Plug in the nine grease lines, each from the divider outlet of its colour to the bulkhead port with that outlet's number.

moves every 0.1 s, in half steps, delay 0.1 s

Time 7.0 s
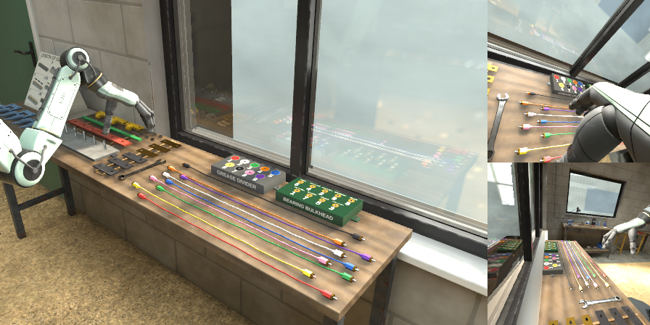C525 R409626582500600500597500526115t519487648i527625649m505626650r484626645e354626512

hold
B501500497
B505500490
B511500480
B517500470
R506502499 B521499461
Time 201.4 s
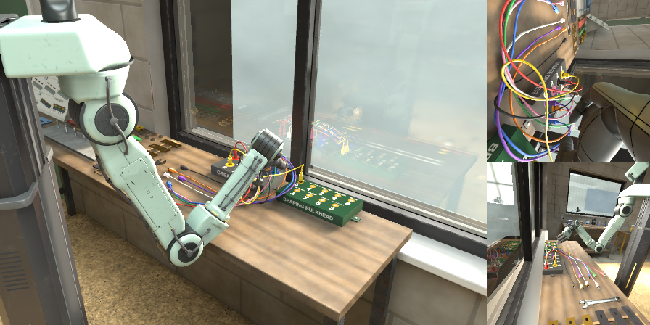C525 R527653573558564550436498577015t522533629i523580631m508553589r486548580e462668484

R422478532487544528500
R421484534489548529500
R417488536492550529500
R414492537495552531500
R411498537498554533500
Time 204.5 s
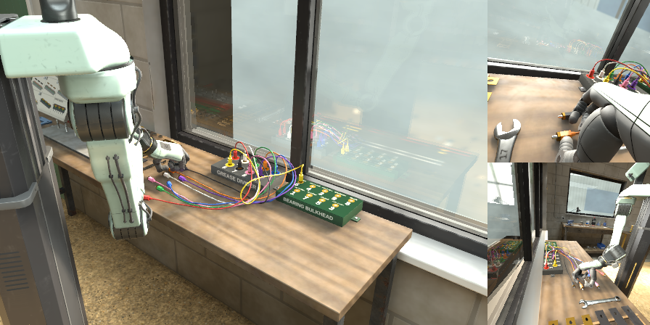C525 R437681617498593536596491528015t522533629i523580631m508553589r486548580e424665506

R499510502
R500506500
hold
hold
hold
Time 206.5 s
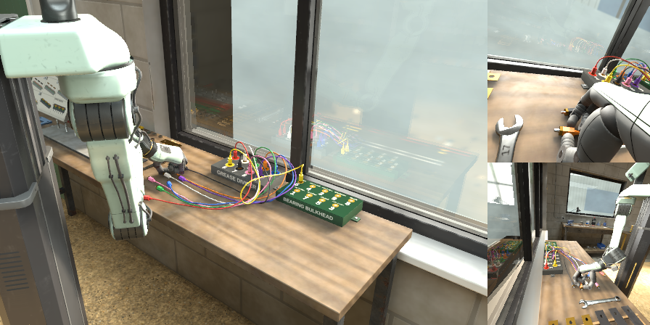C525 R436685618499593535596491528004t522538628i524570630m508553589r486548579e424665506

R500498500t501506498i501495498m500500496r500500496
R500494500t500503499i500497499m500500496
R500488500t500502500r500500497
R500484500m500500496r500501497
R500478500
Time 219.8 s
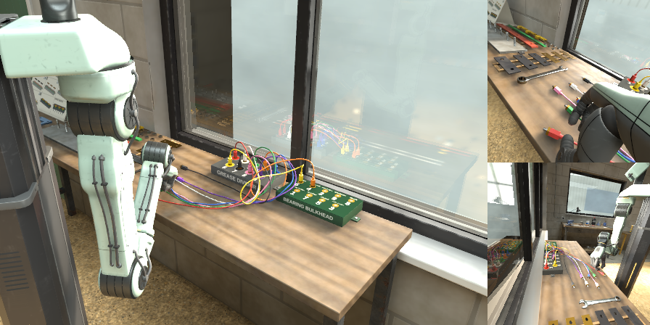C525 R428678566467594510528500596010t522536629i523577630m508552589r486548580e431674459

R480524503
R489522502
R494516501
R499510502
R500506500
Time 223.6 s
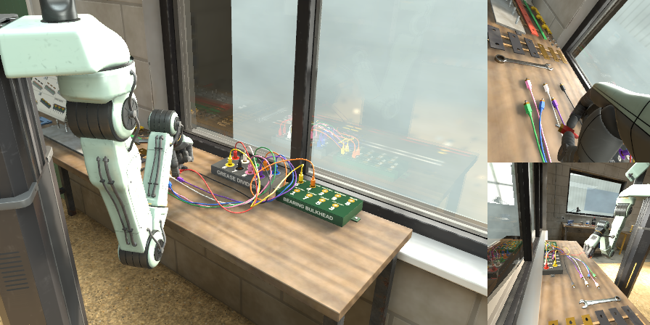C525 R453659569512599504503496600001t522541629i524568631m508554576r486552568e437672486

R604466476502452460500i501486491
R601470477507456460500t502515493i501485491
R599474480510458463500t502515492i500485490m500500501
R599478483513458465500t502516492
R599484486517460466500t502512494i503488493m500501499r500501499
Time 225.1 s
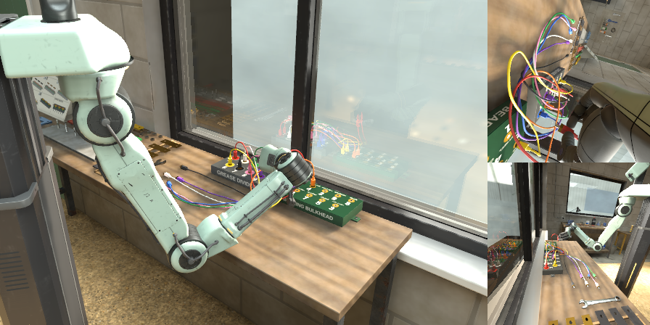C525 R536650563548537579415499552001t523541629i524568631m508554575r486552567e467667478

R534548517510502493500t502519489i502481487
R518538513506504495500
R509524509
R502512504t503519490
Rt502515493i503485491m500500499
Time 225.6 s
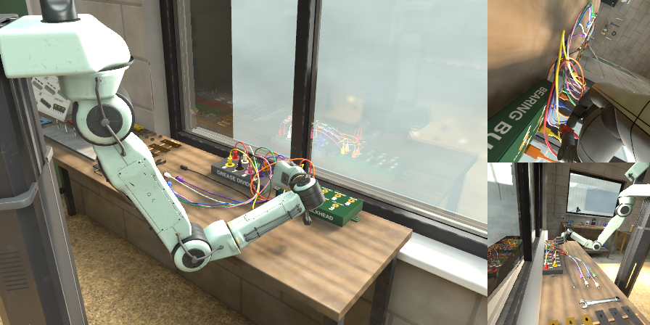C525 R548662568549523584414499551000t523542629i525568631m508554576r486552567e469666478

Rt502510495i502489493m500500498r500501499
Rt501511495m500500499
R499500502t502513494i503487492
Rt502515492i503485490m500500501r500500501
R499500502t502517491i503483489
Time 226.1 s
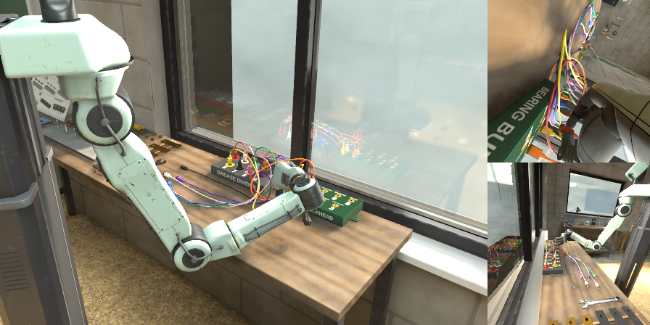C525 R548663568549524584414500551001t523541629i525568631m508554575r486552566e469666478

Rt502519489i502481487
Rt503519489i503481487
hold
hold
hold
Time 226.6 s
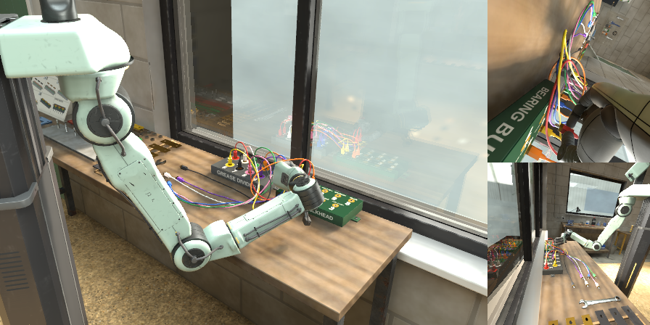C525 R548663568549524584414500551000t523542629i525568631m508554575r486552567e468666478

hold
hold
R505508496501500498500
R509518491502500497500
R507522493502500497500
R501522498502500497500
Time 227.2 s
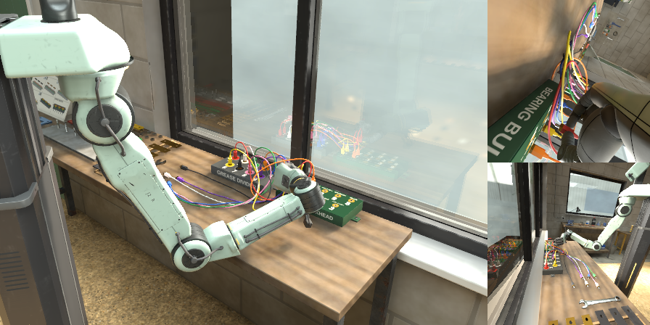C525 R549664567550522584414500551000t523542629i525568631m508554575r486552567e468666478

R496516502t502515492i503484490
R495508504t501511495i502488493m500500499r500500499
R495502504t501508496i501491494
R495502504
R498506503
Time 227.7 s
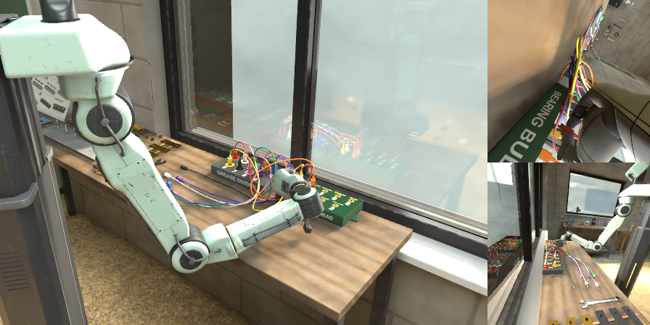C525 R548668568550521584414501551001t523541629i524568631m508554575r486552567e467667477

R499510502
R500512500
R500510500
R500510500t501512495i502488494m500500501r500499501
Rt502514494i503486493
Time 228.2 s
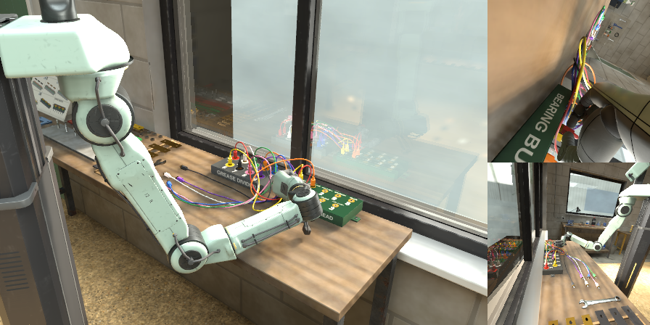C525 R548669568550520584414501551001t522541629i524568631m508554575r486552566e467667477

Rt502516492i503485491
Rt503518491i504482489
Rt503520489i502480487
Ri502479486
hold
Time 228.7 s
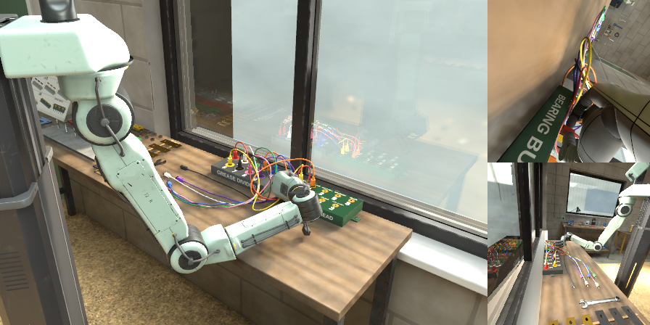C525 R548670568550521584414501551000t521542629i525568632m508554575r486551567e466667477

Rt504521488
Rt505526484i506474481
R503504500t506531479i507470476
R503506500
R503508500
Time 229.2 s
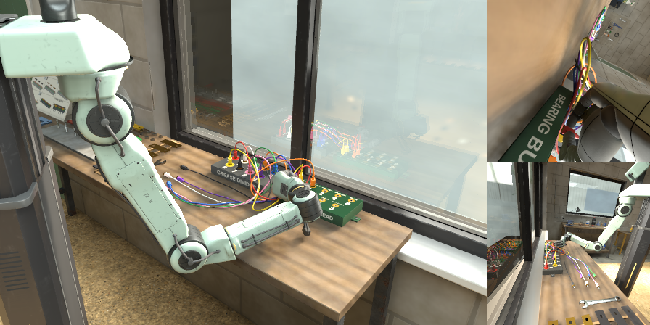C525 R548670568550521584414501551000t521542629i524568632m508554575r486551567e467667477

R503510500i508469475
R503514500t507531478
R503516500
R503518500
R504522501
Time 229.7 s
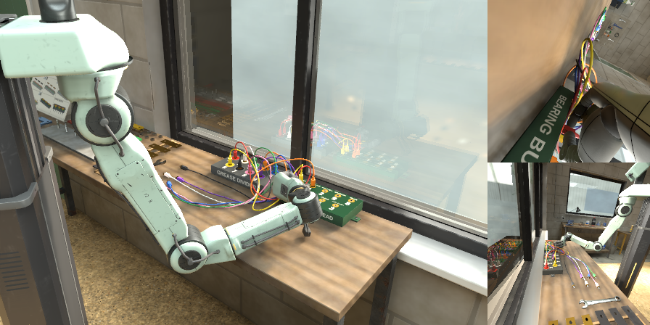C525 R548671568550520584414501551000t521543629i524569632m508554575r486551567e467667477

R506520499
R504520498
R506524499
R506526499
hold
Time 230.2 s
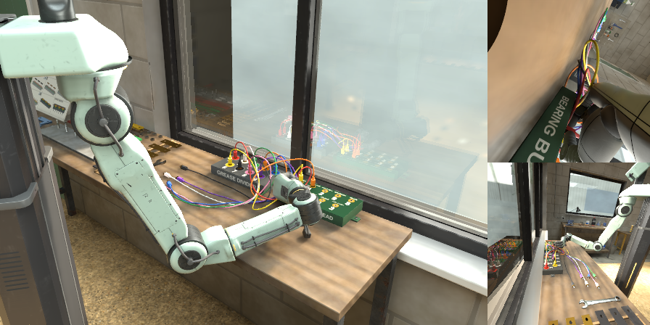C525 R548672568550520584414501551000t520544628i524569632m508554575r486551567e467667477

hold
R503514500
R502504501
R500498500
R500496500
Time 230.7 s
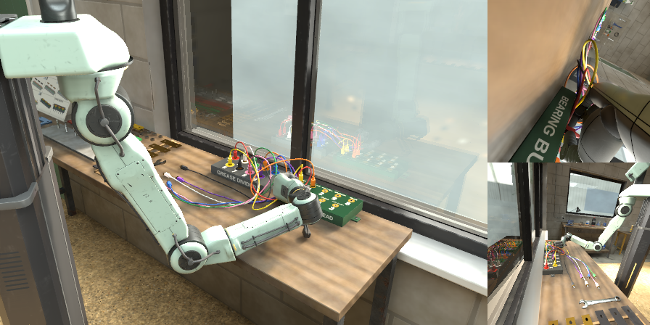C525 R548672568550521584414500551000t520544628i524569632m508554575r486551567e467667477

R500494500
hold
hold
hold
hold
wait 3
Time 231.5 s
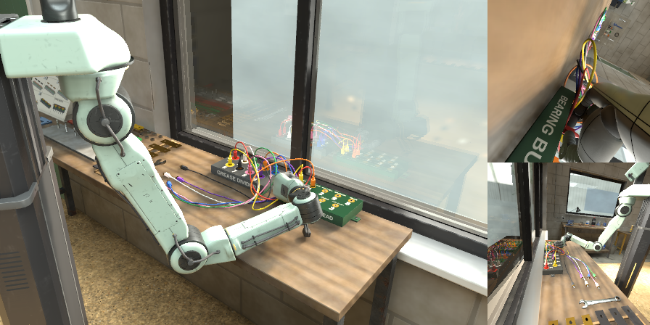C525 R548671568550521584414501551000t522543628i524569632m508554575r486551567e466667477

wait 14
Rt505528482i507470478r500501499
Rt505525485i506473482m500501498r500501498
Rt504521488i505476485m500501497
Rt503519490i504479487m500500498r500501499
Rt504521488i505477485m500499500
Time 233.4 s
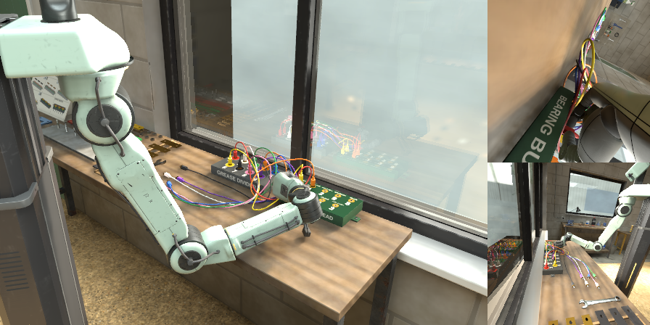C525 R548671568550521584414501551000t521543629i524568633m508555574r486552566e466667477

R502502501t503517491i504483489m500499503r500499502
Rt502505496i501496494m500499507r500498506
Rt501494499i499507497m500499511r500497509
Rt501492500i499509498m500497511r500496509
Rt501491501i499510500m500499509r500498508
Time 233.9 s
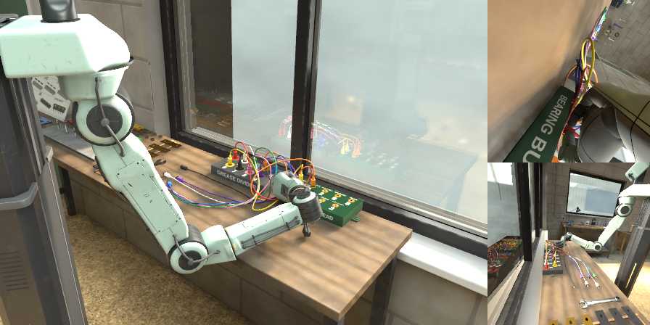C525 R548671568550521584414501551000t522542628i524570630m508553580r486550571e466667477

Rt500495501i499505501m499500506r500499506
Rt500499500
Ri500499500
R498500499
R498500496
R491498486
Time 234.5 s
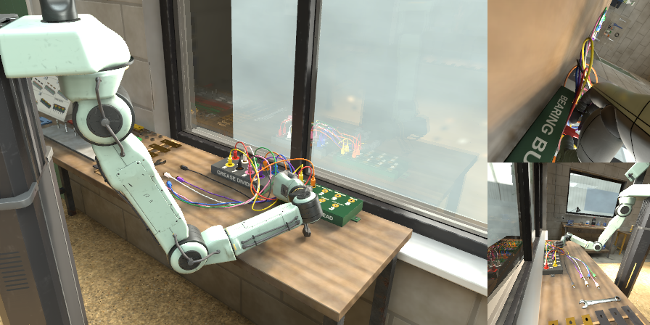C525 R548671568550521584414501551012t522535629i523578630m507552590r486548580e466667477

R483492473
R473478463495498504500
R462466457489494509500
R448448470481496513500
R435436487473500517500
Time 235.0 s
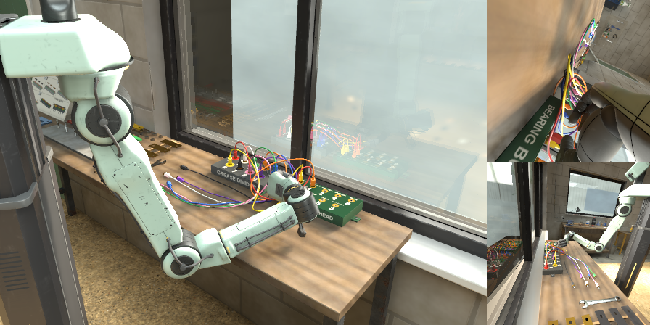C525 R542667560548526584413500549012t522535628i523578630m507552590r486548580e462669474

R423436508468506521500
R412444525469516522500
R409454537472524522500
R413468541475530521500
R418480542478532521500
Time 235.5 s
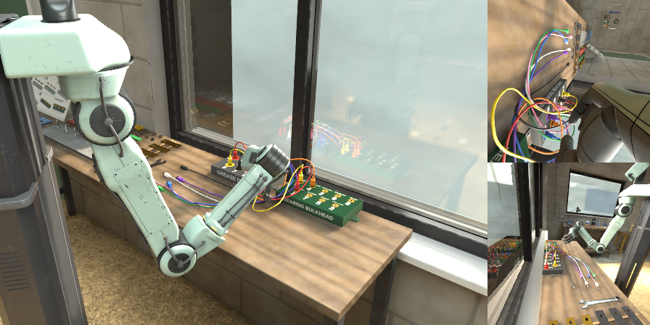C525 R520653562549556567419499559012t522535628i523578630m507552590r486548580e458670478

R421486541480532520500
R422490540483534520500
R425494539484536523500
R426498540482538524500
R424504544484540528500
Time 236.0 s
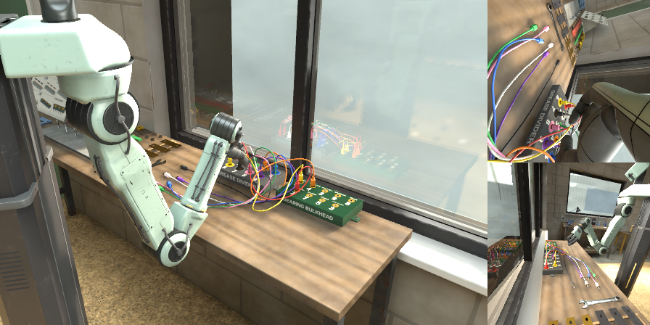C525 R501650571553574540440499580012t522535628i523578630m507552590r486548580e452669487

R420512546488542531500
R418514549488546533500
R416520550491548540500
R416524550494550542500
R419530547498550543500
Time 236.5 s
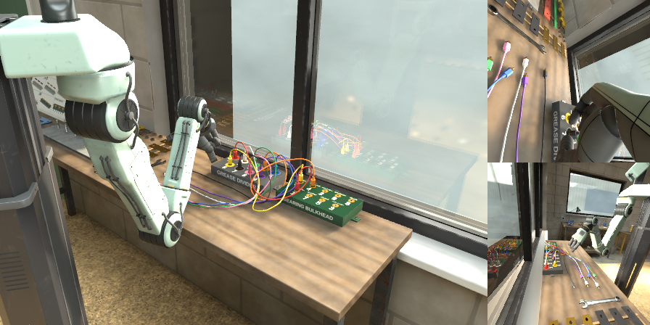C525 R476654584535593506483500599012t522535628i523578630m507552590r486548580e446666501

R420534546503548544500
R423538545507548545500
R427544543511548545500
R431550541515546543500
R441552534517538537500
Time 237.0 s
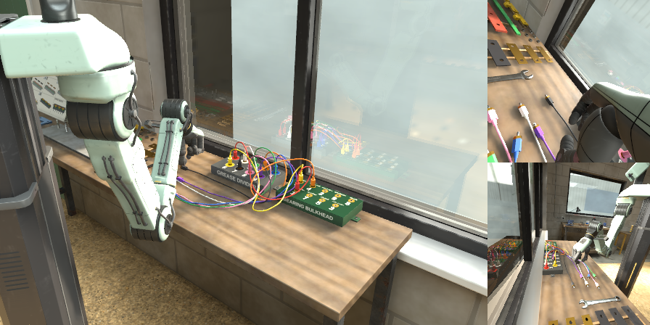C525 R452665596495600501530501595012t522535628i523578630m507552590r486548580e439666504

R451550526518530530500
R467542518514522522500
R480532510509514514500
R492518504507506507500
hold
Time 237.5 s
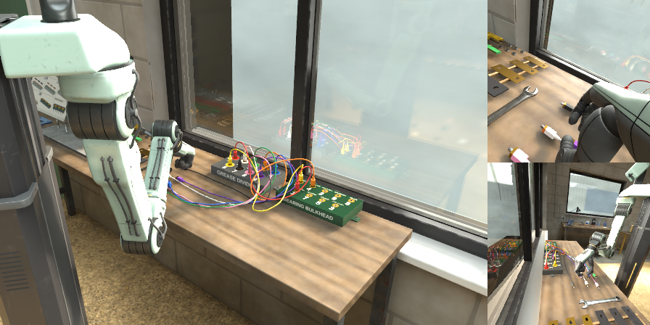C525 R439677604473595517553500585012t522535628i523578630m507552590r486548580e435670494

hold
hold
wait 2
R501500498
hold
hold
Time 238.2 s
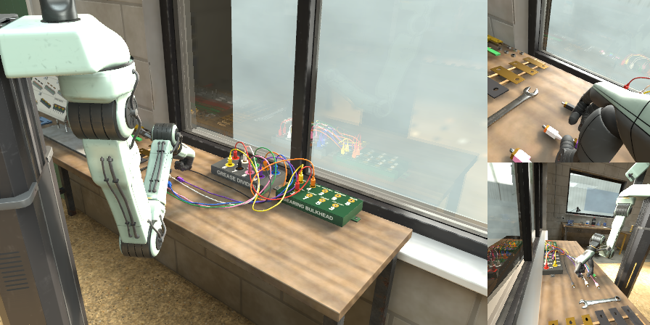C525 R439677604472594519554500584012t522535628i523578630m507552590r486548580e435670493

R499500502
R491504506
R485510511
R479516515499500502500
R478520514
R484522508
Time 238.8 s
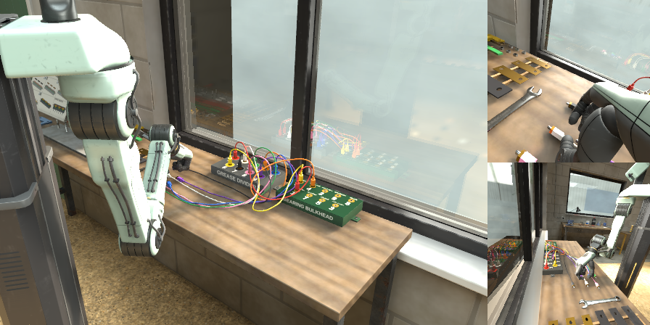C525 R436679606471594518554500584012t522535628i523578630m507552590r486548580e434670493

R491522506
R496518502
R500512500
R500506500
hold
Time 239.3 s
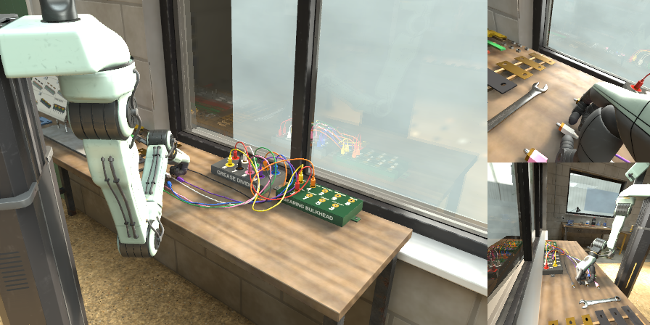C525 R433685608471594518554500584012t522535628i523578630m507552590r486548580e433670492

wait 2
Rt500503500i500497500
Rt500504500i501495500
hold
Rt500503500i501495500
Ri500495500
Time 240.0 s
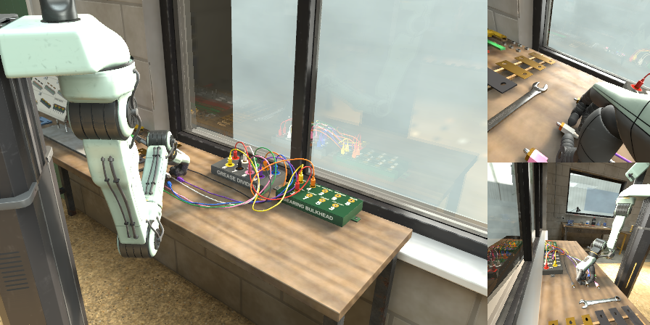C525 R433685608471594518554500584006t522538629i524574631m507552590r486548580e433670492

Ri500495500
Rt500502500i501495500
Rt500499499i500499499
Rt500502498i500497498m500500497r500501497
Ri500498498m501500496r500500496
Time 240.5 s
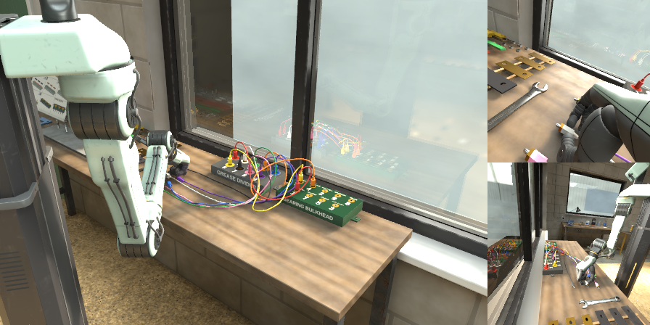C525 R433685608471594518554500584003t522539629i525570631m507552590r486548580e433670492

Rt500504499i500497499
R500496500m500500496r500500496
R500490500m500500496
R500486500t501504499i501496499
R500480500m500500497r500501498
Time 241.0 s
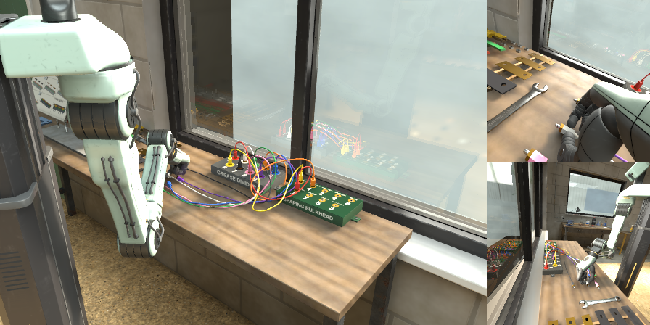C525 R433684608471594518554500584001t522541628i524569630m508553584r486549574e433670493

R500472500t501505499i501495498m500500497r500501498
R500476500t500504499m500500497r500501497
R500488500i500496498m500501497r500501497
hold
hold
